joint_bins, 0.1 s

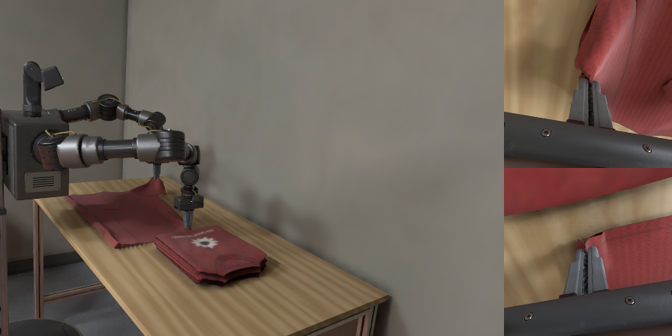R joints 104 42 -117 97 -71 8 54, 540 -348 44, 1 0 -100, -100 1 -1, 3. L joints 107 6 -120 62 -73 28 -125, 643 150 111, 0 0 -100, -100 0 0, 3. Torso joints 655. Base. Camera -320 -1766 665, 62 75 -22, 78 -61 10

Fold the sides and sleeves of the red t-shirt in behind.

129 131 129 133 129 125 131 3 134 131 128 141 130 128 136 1 128 128 128 128
